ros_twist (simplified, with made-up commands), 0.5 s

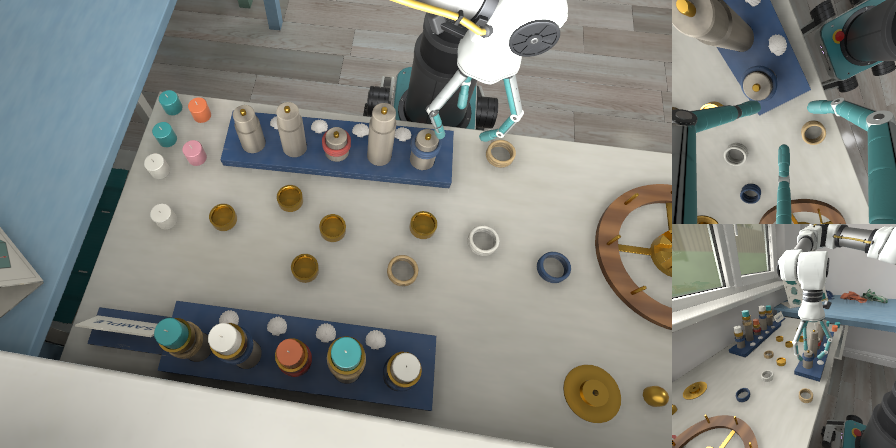R 342 -5 122, 0 0 -100, -55 84 0, 64, tips 0 -39 200, 33 20 199, -33 19 199. Base. Camera 812 -128 779, -38 -8 -92, -14 99 -3

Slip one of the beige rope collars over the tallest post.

twist: {linear: {x: -0.037, y: 0.139, z: -0.126}, angular: {x: -0.01, y: 0.00, z: 0.09}}
gripper: {position: 0.064}
thumb: {thumb_x: 0.000, thumb_y: 0.000, thumb_z: 0.000}
index: {index_x: 0.000, index_y: 0.000, index_z: 0.000}
middle: {middle_x: 0.000, middle_y: 0.000, middle_z: 0.000}
cmd_vel: {linear: {x: 0.000, y: 0.000}, angular: {z: 0.000}}
